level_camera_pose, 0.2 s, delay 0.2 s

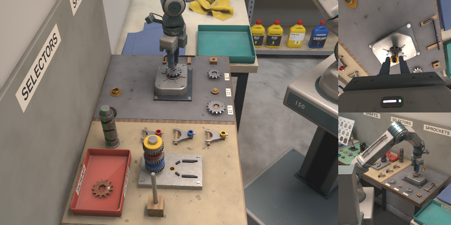R -2 707 968, -1 100 -1, 42 1 91, 25. Base. Camera 809, -2 70 71, 100 2 0
R500677492499600499542501591025 B500500500

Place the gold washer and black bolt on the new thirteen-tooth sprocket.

R500678492499600499542501591000
